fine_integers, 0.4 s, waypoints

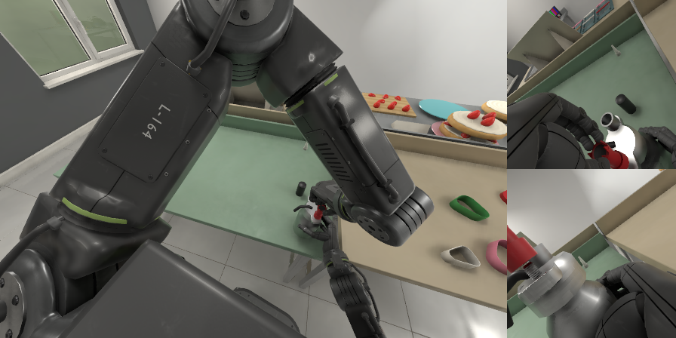R 420 -16 881, 33 92 -20, 94 -34 1, 66, tips 14 0 104, 18 78 105, 4 79 105, -9 79 102, -22 76 91. L 391 -28 1016, 1 4 -100, -82 -58 -3, 15, tips 13 -26 104, 20 -53 105, 5 -54 105, -9 -36 47, -18 -35 43. Base. Head 27 48. Camera 121 34 1399, 60 30 -75, 45 -89 0
42039,-1624,88090,-16288,-11500,-13394,6593,1376,-10,10444,1829,7816,10540,445,7870,10533,-927,7903,10214,-2219,7628,9120,39096,-2834,101575,-27530,14285,215,1540,1277,-2552,10409,2012,-5324,10512,470,-5381,10509,-888,-3575,4668,-1847,-3540,4287,0,0,0,4640,8420

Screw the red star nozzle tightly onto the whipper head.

42084,-1664,87739,-16367,-11471,-13301,5127,1359,5095,9144,1666,5013,10340,342,6498,10419,-891,7110,10218,-2266,7529,9110,39172,-2874,100598,-27499,14268,129,0,1368,-4012,9943,1822,-4535,10283,470,-4584,10207,-906,-3597,4638,-1804,-3498,4320,0,-4,-1,4632,8421
